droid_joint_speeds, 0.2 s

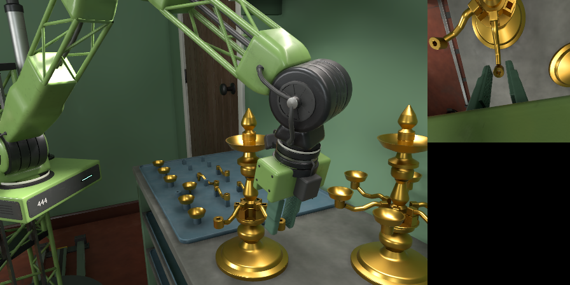R joints 19 47 79 7 68 -160, 900 -258 880, -20 18 -96, 67 74 0, 26. Torso joints 538. Base. Camera 957 -773 1170, -30 92 -25, 95 30 -5

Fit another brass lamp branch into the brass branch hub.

[0.00, 0.00, 0.00, 0.00, 0.00, 0.00, 0.69, 0.000, 0.000, 0.000, 0.00]
